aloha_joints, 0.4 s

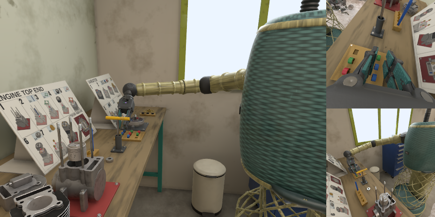R joints 71 46 103 87 125 72 -77, 775 -124 70, -24 73 -65, 95 31 -1, 24. Torso joints 597. Base. Camera 164 753 422, 39 -89 -24, -92 -40 2
[1.235, 0.802, 1.793, 1.519, 2.180, 1.261, -1.336, 0.22, 0.597, 0.000, 0.000, 0.000]

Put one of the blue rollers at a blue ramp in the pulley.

[1.216, 0.799, 1.792, 1.510, 2.172, 1.254, -1.352, 0.22, 0.597, 0.000, 0.000, 0.000]
